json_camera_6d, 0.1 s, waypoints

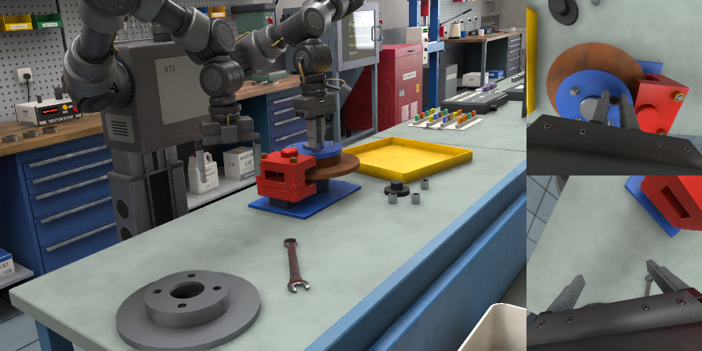R -72 -5 1153, 7 96 28, 97 -13 20, 110. L 135 -83 1322, 7 96 28, -73 24 -64, 18. Base. Camera 459, -7 -96 -29
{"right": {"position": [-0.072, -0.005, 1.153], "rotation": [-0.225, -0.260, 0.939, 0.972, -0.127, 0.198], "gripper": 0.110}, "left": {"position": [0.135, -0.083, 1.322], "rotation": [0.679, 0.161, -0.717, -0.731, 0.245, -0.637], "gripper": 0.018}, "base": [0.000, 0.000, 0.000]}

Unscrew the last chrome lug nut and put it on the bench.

{"right": {"position": [-0.072, -0.005, 1.153], "rotation": [-0.230, -0.260, 0.938, 0.971, -0.130, 0.202], "gripper": 0.110}, "left": {"position": [0.135, -0.083, 1.322], "rotation": [0.942, 0.027, -0.335, -0.328, 0.292, -0.898], "gripper": 0.010}, "base": [0.000, 0.000, -0.001]}
